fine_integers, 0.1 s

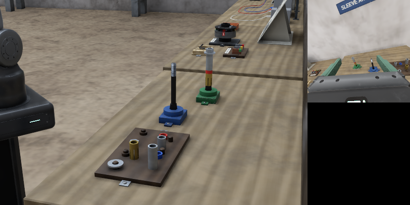R 145 288 451, 65 72 -23, 69 -69 -21, 110. Camera 1432 -344 538, -78 53 -34, 56 83 -1
14513,28765,45111,-19719,-6369,-14154,11000

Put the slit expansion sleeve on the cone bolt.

14471,28743,45109,-19719,-6369,-14154,11000
